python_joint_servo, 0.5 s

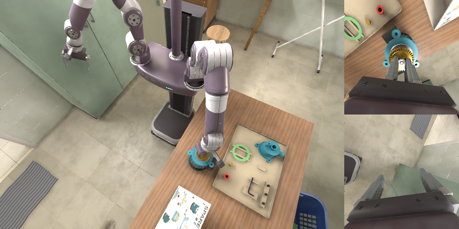R joints 43 -6 16 124 0 21 99, 324 -431 353, 32 -29 -90, 54 -73 42, 94. L joints 34 24 18 103 1 34 -169, 377 401 223, 1 0 -100, 72 -70 1, 21. Torso joints 747. Base. Camera 598 372 1004, -37 -25 -89, -50 87 -3
right.servo_j([0.746, -0.112, 0.280, 2.171, 0.008, 0.360, 1.729])
right.gripper.move(0.094)
left.servo_j([0.596, 0.413, 0.322, 1.804, 0.009, 0.590, -2.945])
left.gripper.move(0.021)
torso.move(0.747)
base.move(0.000, 0.000, 0.000)

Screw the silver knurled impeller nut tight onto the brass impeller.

left.servo_j([0.593, 0.413, 0.324, 1.806, -0.005, 0.583, -2.938])
left.gripper.move(0.036)
